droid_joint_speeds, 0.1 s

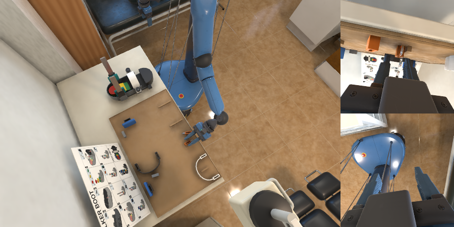R joints 1 -46 140 0 -94 0, 166 -216 104, 0 0 -100, 0 -100 0, 72. L joints 78 11 66 59 -73 86, 350 619 43, 84 1 -54, -1 100 0, 30. Torso joints 755. Base. Camera 543 766 1121, -16 -30 -94, -86 50 -1

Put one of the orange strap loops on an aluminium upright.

[0.01, 0.00, 0.00, 0.00, 0.00, -0.01, 0.23, 0.01, 0.03, -0.12, 0.03, 0.04, -0.09, 0.68, 0.000, 0.000, 0.000, 0.00]
